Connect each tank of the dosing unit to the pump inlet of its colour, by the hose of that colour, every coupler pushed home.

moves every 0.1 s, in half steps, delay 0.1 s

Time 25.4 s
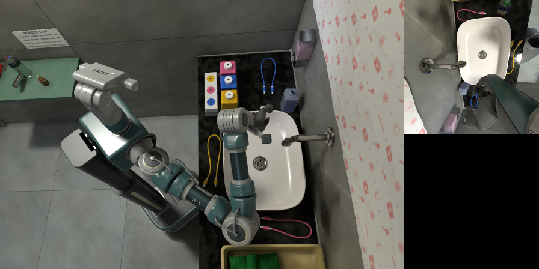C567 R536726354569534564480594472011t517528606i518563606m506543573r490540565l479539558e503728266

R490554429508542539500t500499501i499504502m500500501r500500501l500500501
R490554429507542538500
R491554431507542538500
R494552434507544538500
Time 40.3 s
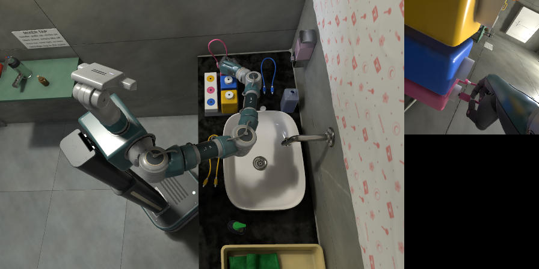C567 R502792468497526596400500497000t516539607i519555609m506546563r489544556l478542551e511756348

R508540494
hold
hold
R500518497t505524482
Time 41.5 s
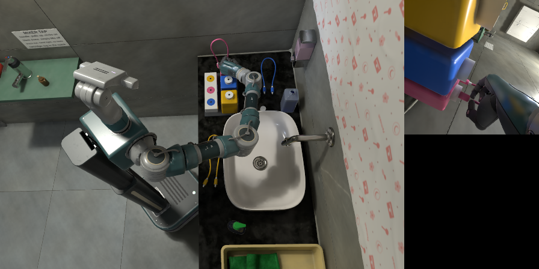C567 R503792468498527596400500498000t516538607i519554609m506546563r490544556l478542551e512755347

Rt502511492i502489491m500499502r500498502l500499501
Rt501499498i500503497m500499503r500499503l501498505
Rt500489500i498512499m500500508r501497507l500499506
Rt500488500i498513499m500498508r500498508l501499507
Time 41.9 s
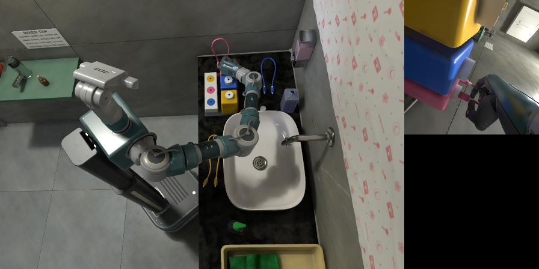C567 R502792468498527596400500497001t517535606i519558607m506544567r490541560l478540555e512755347

Rt500490501i498510501m500499507l501499504
Rt500496500r500500502l501499503
Ri500501500r500500501
Rt500501500i500499500m500500501
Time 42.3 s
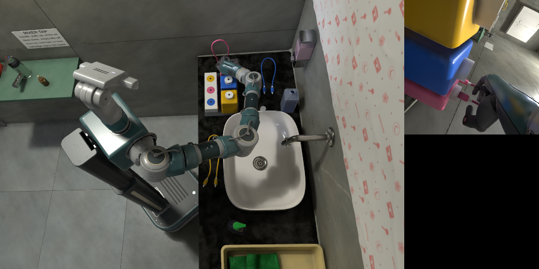C567 R502792468498527596400500497015t517526606i517568608m506543574r490540565l479539560e512755347

Ri500499500
R498498497502500499500
R500496484510500500500
R504492466521500501500
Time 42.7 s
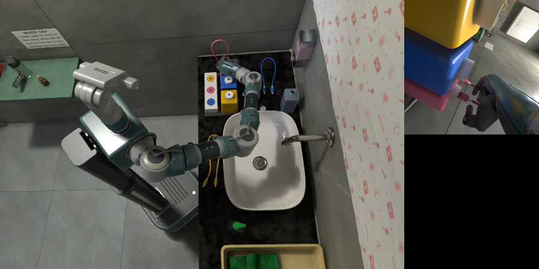C567 R503791467498524597400501497014t517526607i517567608m506543574r490540566l479539560e512756345

R508472448530506499500
R510448439535516496500
R504432444526528495500
R492428458513534495500
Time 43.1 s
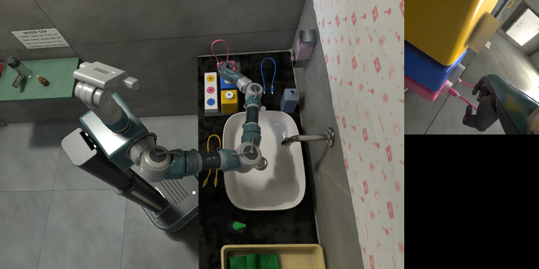C567 R505782455509504600400502509014t517526607i517567608m506543574r490540566l479539560e514762327

R482440476503538500500
R474462490499538506500
R469486499496538508500
R467500503495540509500
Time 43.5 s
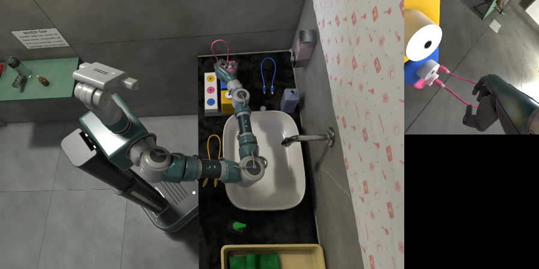C567 R502773452536504593407500536014t517526607i517567608m506543574r490540566l479539560e515761318

R465514510493540511500
R462524517490540510500
R463534527486540511500
R462540532480540510500e481526573
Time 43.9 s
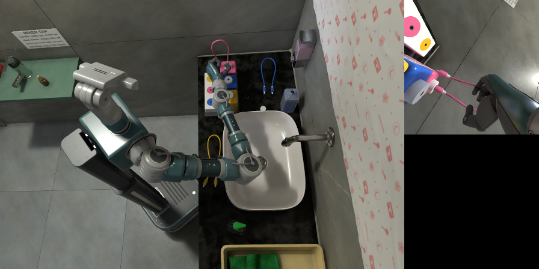C567 R496778455560514579421497561014t517526607i517567608m506543574r490540566l479539560e513765325

R464548538473540508500
R464552541467538506500
R467546539465534504500
R472538532470528503500
